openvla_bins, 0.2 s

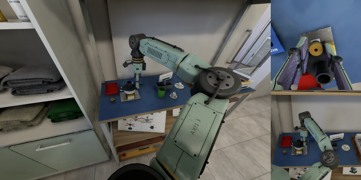R 14 -45 611, 0 78 62, -6 62 -78, 31. Camera 451, 0 -78 -63

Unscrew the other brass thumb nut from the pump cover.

128 128 128 128 187 176 65
